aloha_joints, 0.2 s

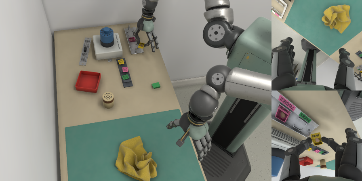R joints 38 143 -102 117 -18 27 -29, 71 -627 78, 25 8 -96, -21 98 3, 25, tips 0 -22 145, 23 83 143, 0 20 146, -23 83 143. L joints 131 -3 -109 86 -71 42 -90, 478 -80 275, 0 0 -100, 0 -100 0, 126, tips 0 76 145, 23 -74 147, 0 -74 147, -23 -74 147. Torso joints 678. Base. Camera 909 22 1101, -45 -36 -81, -67 74 4
[2.288, -0.056, -1.911, 1.504, -1.236, 0.741, -1.579, 1.00, 0.000, 0.076, 0.145, 0.023, -0.074, 0.147, 0.000, -0.074, 0.147, -0.023, -0.074, 0.147, 0.663, 2.504, -1.788, 2.038, -0.319, 0.469, -0.507, 0.20, 0.000, -0.022, 0.145, 0.023, 0.083, 0.143, 0.000, 0.020, 0.146, -0.023, 0.083, 0.143, 0.678, 0.000, 0.000, 0.000]

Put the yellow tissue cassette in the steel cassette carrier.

[2.288, -0.057, -1.911, 1.503, -1.236, 0.741, -1.580, 1.00, 0.000, 0.076, 0.145, 0.023, -0.074, 0.147, 0.000, -0.074, 0.147, -0.023, -0.074, 0.147, 0.750, 2.513, -1.840, 1.951, -0.337, 0.448, -0.254, 0.08, 0.000, -0.018, 0.144, 0.023, 0.084, 0.142, 0.000, 0.014, 0.144, -0.023, 0.083, 0.143, 0.678, 0.000, 0.000, 0.000]
